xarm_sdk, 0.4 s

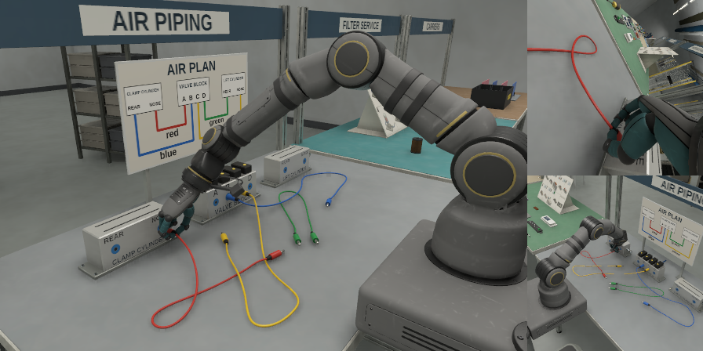R 584 187 40, 27 -3 -96, 9 100 -1, 0, tips 14 29 90, 16 45 93, 6 38 53. Base. Camera -11 650 450, 57 -74 -35, -79 -61 1
arm.set_servo_cartesian([583.8, 187.0, 40.0, -179.5, 16.1, 174.9])
arm.set_gripper_position(0)
arm.move_thumb(14.0, 29.5, 90.4)
arm.move_index(16.2, 45.2, 92.6)
arm.move_middle(5.7, 38.2, 52.6)
base.move(0.0, 0.0, 0.0)

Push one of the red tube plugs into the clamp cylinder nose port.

arm.set_servo_cartesian([590.6, 187.4, 39.3, -179.5, 16.1, 174.9])
arm.set_gripper_position(4)
arm.move_thumb(15.8, 36.3, 87.5)
arm.move_index(17.2, 38.2, 88.6)
arm.move_middle(5.7, 38.3, 52.6)
